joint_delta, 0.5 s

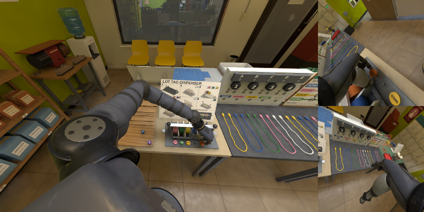R joints 110 54 -73 103 -99 96 -133, 532 -255 505, 0 0 -100, 100 0 0, 96, tips 15 -12 123, 21 106 124, 4 106 125, -13 107 122, -28 104 102. L joints 72 38 -105 90 85 -28 -17, 517 87 38, 0 0 -100, -39 92 0, 11, tips 15 -29 124, 16 -64 125, 7 -45 63, -10 -43 56, -21 -41 52. Torso joints 764. Base. Head 46 45. Camera 107 58 677, 49 50 -71, 72 -70 0

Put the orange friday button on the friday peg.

L500495490486534508457489t501490497i500510498m500500500r500500499l501500500 E499500
